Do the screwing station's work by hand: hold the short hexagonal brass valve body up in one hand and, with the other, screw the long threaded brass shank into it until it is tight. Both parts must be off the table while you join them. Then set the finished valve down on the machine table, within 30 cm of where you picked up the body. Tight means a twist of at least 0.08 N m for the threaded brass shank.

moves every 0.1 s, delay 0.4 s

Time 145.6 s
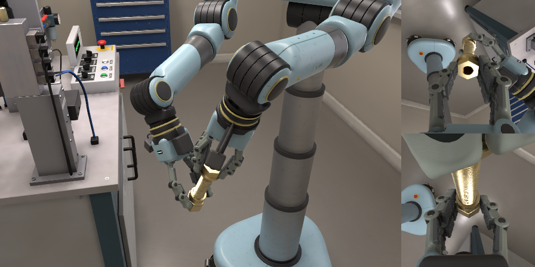C532 R500628389539585464430502429036e510560480 L507601381475592529415465539032e576546422

hold
hold
L501499501
L501499501501496499500
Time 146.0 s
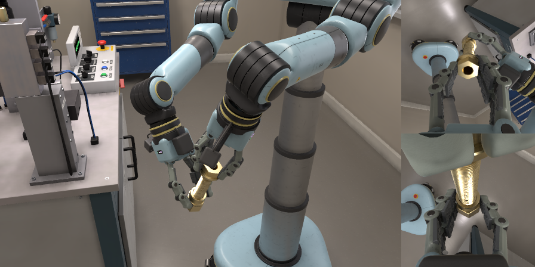C532 R500628389539585464430502429036e510560480 L507602381475592529416464541033e576546422

L501499501506479493500
L501499500510461487500
L501499500512452485500
L500500501513450484500
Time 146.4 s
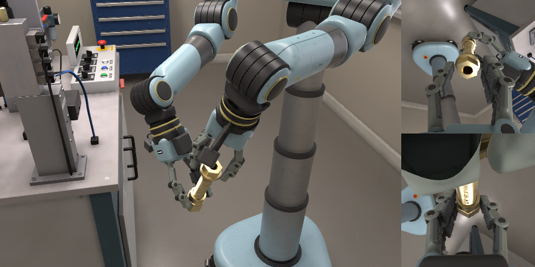C532 R500628389538585464430502429036e511560480 L507601381475592530415465539045e576546422

L500500501513450484500
L500499501513451484500
L501499501513451484500
L501499501513450484500
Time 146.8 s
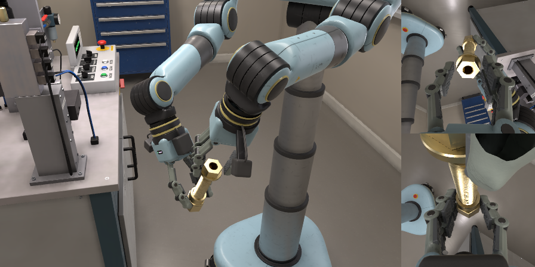C532 R500628389538585464430502429036e511560480 L507602381476592530405484473045e576546422

L501499501513450484500
L500499501513451485500
L500499500513451485500
L501500500513450484500
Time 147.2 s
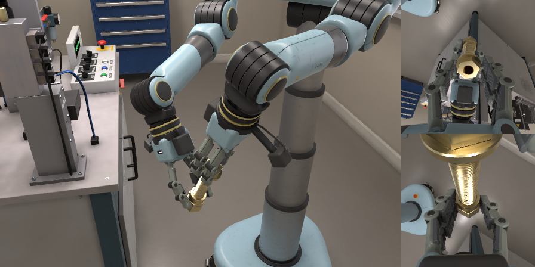C532 R500628389538585464430502429036e511560480 L507601381476592530449514415045e576546422

L501499501513450484500
L500499501513451484500
L500499501513451484500
L500499501513450484500
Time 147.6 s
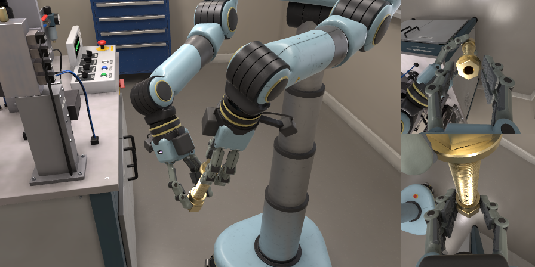C532 R500628389538585464430502429036e511560480 L507602381475592530524535410045e576546422

L501500501513450484500
L501499501513451485500
L501499500513451485500
L501499501513450484500
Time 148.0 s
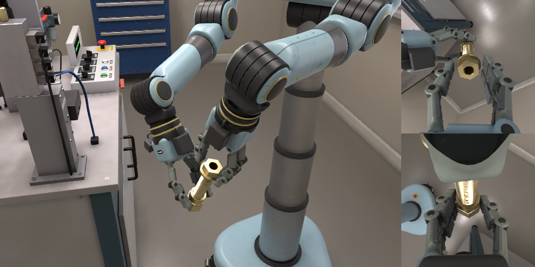C532 R500628389538585464430502429036e511560480 L507601381476592530585535460045e576546422

L500499501513450484500
L500499501513451484500
L500499500513451484500
L501499500513450484500
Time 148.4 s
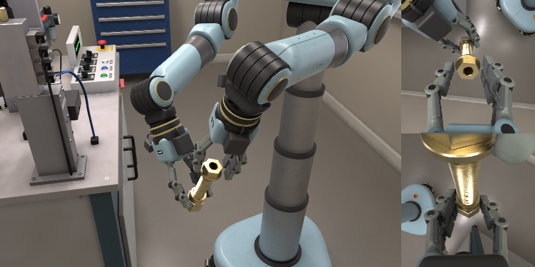C532 R500628389538585464430502429036e511560480 L507601381476592530593513535045e576546422

L501500501512450484500
L501500501511454486500
L500499501507471491500
hold
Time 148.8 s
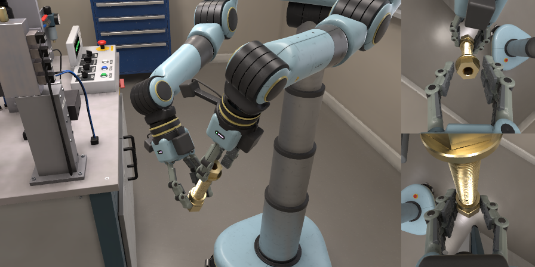C532 R500628389538585464430502429036e511560480 L507601381476592530544483588045e576545421

hold
L501500501500500500460
L501499501500500500460
L501499501500501500460
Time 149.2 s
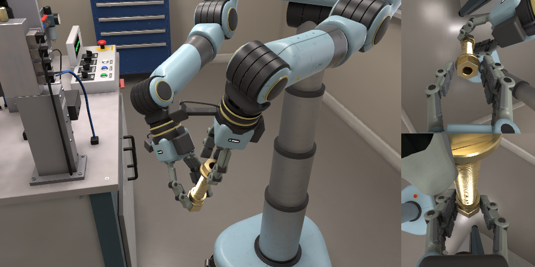C532 R500628389538585464430502429036e511560480 L507601381476592529499469595045e576546422

L500499501500501500466
hold
hold
hold
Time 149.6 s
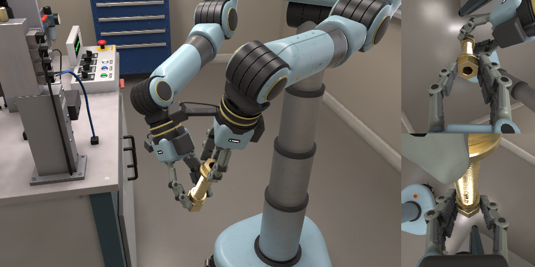C532 R500628389538585464430502429036e511560480 L507601381476592529499469595032e576546422

hold
L501499501495520507500
L501499501490541514500
L501499501488549516500
L500499501488550516500
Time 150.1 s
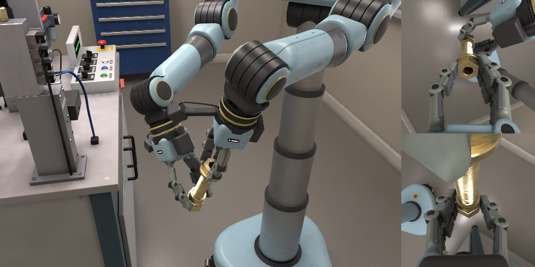C532 R500628389539585464430502429036e510560480 L507601381476593530500470595032e576546422

L500499501488550516500
L501499501488550516500
L501499501488550515500
L501499502488550515500
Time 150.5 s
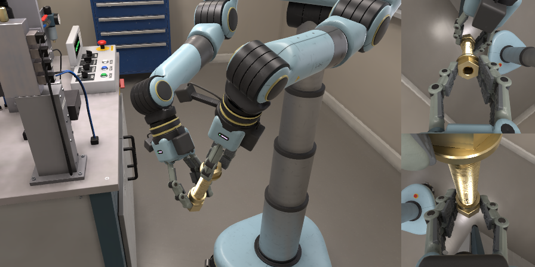C532 R500628389539585464430502429036e510560480 L507602381475593529564493577032e576546422

L501499502487550515500
L501499502487550515500
L501499501488550515500
L501499501488550515500
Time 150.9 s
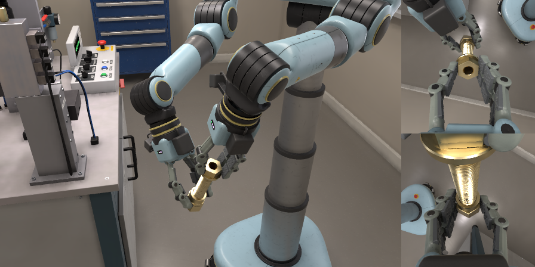C532 R500628389539585464430502429036e510560480 L507602381475592529597522512032e576546422

L501499501488550516500
L501499501488550516500
L501499501488550516500
L500499501487550516500
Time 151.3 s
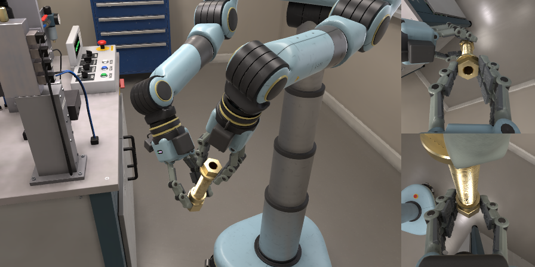C532 R500628389538585464430502429036e511560480 L507602381476593529570538440032e576546422

L500499502488550516500
L500499502488550516500
L501499502488550516500
L501499502488550515500
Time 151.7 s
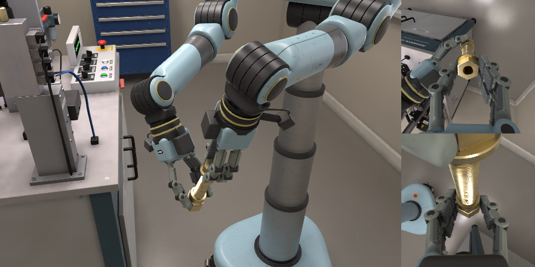C532 R500628389538585464430502429036e511560480 L507602381476593529500530405032e576546422

L501499502488550515500
L501499502488550515500
L501500501488550515500
L501500501488550515500
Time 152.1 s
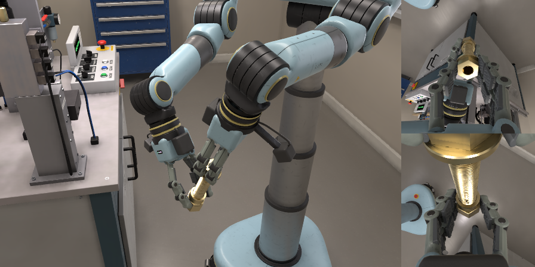C532 R500628389539585464430502429036e510560480 L507602381475593528430503428032e576546422

L501499501488550515500
L501499501488547514500
L501499502493529509500
L501499502498510503500
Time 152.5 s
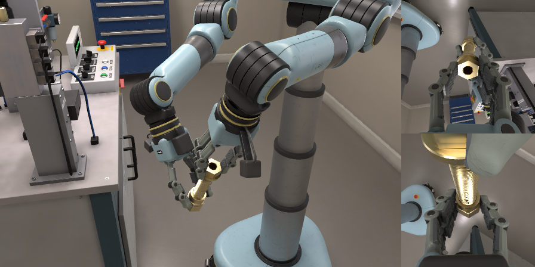C532 R500628389539585464430502429036e510560480 L507602381475592529403475496032e576546422

L501499501500502500500
hold
hold
L500499501500500500513
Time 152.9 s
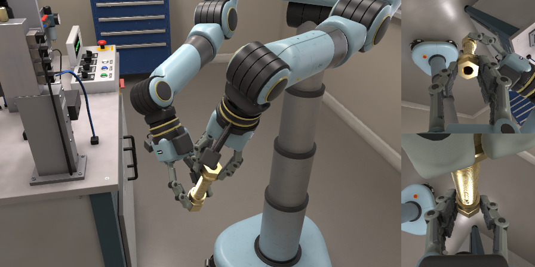C532 R500628389539585464430502429036e511560480 L507602381475592529416465540032e576546422

hold
hold
L501499501
L501499501501497499500
L501499501506479493500
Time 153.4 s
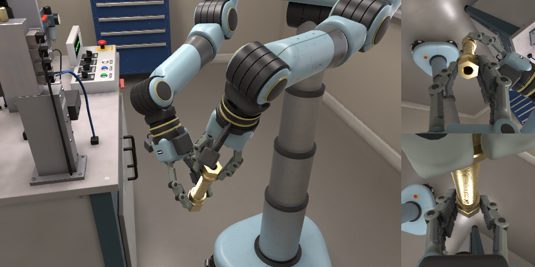C532 R500628389538585464430502429036e510560480 L507602381475592529416465541039e576546422

L501499500511461487500
L501500500512452485500
L500500501512450484500
L500499502513450484500
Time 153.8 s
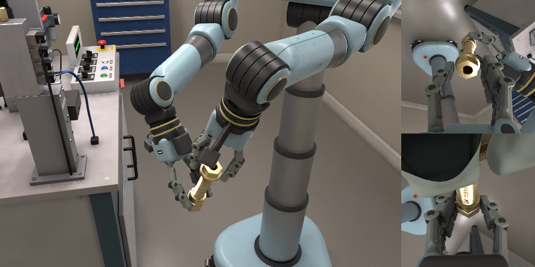C532 R500628389538585464430502429036e511560480 L507602381476592530413466535045e576546422

L500498501513451485500
L501499500513451485500
L501500500513450484500
L501500501513450484500
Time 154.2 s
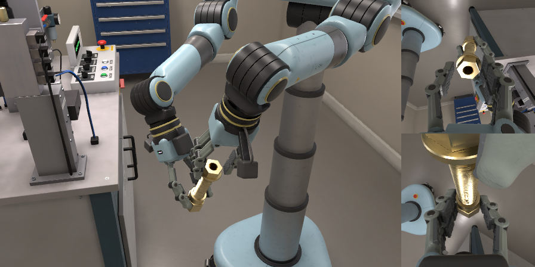C532 R500628389538585464430502429036e511560480 L507602381476592529408487464045e576546422

L500499501513451484500
L500499501513451484500
L500499501513450485500
L501500501513450485500
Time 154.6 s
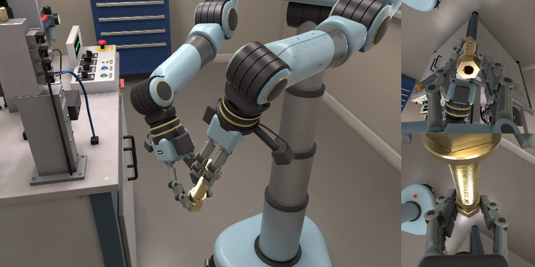C532 R500628389538585464430502429036e511560480 L507602381476592529458517411045e576546422

L501499501513451484500
L501499500513451484500
L500499501513450484500
L500499501513450484500
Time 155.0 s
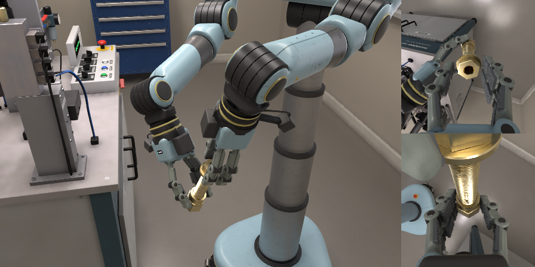C532 R500628389538585464430502429036e511560480 L507602381475592529533537413045e576546422

L500499501513451485500
L501499500513451485500
L501500500513450484500
L501499501513450484500
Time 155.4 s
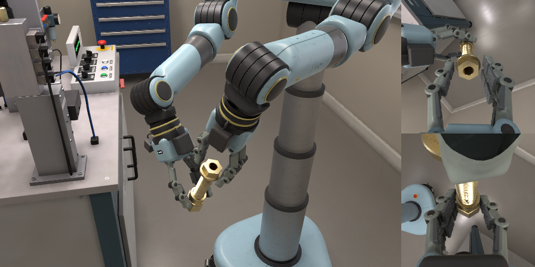C532 R500628389538585464430502429036e511560480 L507602381476592530589533469045e576546422

L500499501513451484500
L500499501513451484500
L501499501512450485500
L501500501512450485500
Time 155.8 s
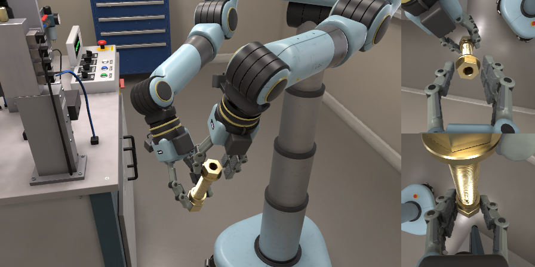C532 R500628389538585464430502429036e511560480 L507602381476592530590509543045e576546422

L501500501512454485500
L500499500508471491500
hold
hold
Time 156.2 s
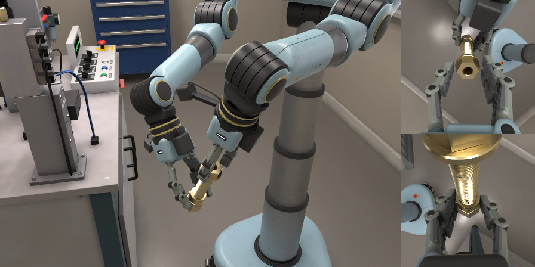C532 R500628389539585464430502429036e511560480 L507602381475592529535480591045e576546422

L501499501500500500460
L501499501500500500460
L500499501500500500460
L500499501500500500465
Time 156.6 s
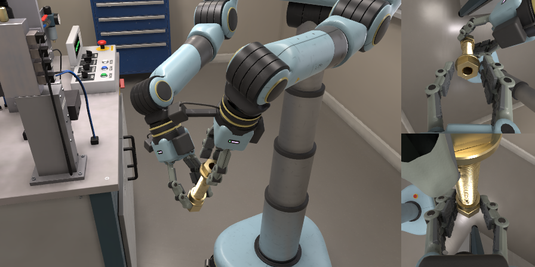C532 R500628389538585464430502429036e511560480 L507602381475592530499469595045e576546422

hold
hold
hold
hold
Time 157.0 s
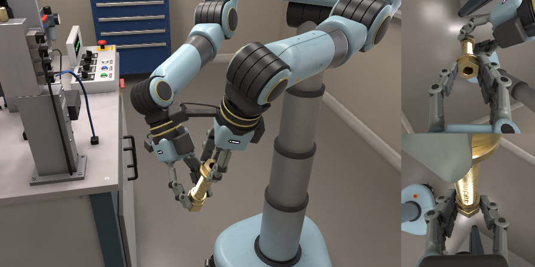C532 R500628389539585464430502429036e510560480 L507602381475592530499469595032e576546422

L501499501494521507500
L501499501489542513500
L501499501488549515500
L500499501488550515500
L500499501488550516500
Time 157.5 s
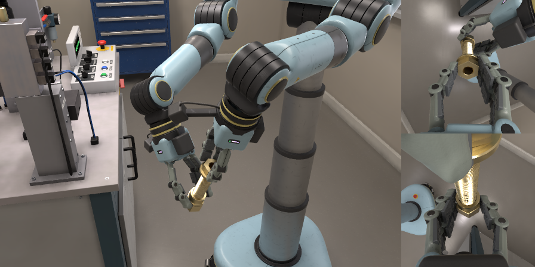C532 R500628389539585464430502429036e511560480 L507602381475592530503470595032e576546422

L501499502488550516500
L501499502488550515500
L501500502488550515500
L501500501488550515500
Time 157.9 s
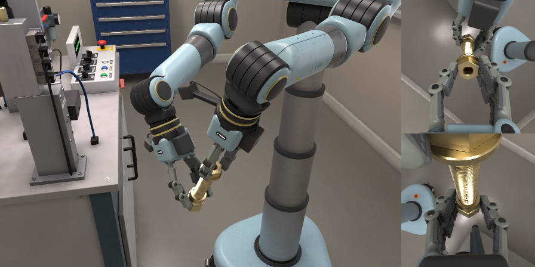C532 R500628389539585464430502429036e510560479 L507602381476593529571497570032e576546422

L501499501487550515500
L501499501487550515500
L501499502488550515500
L501499502488550515500
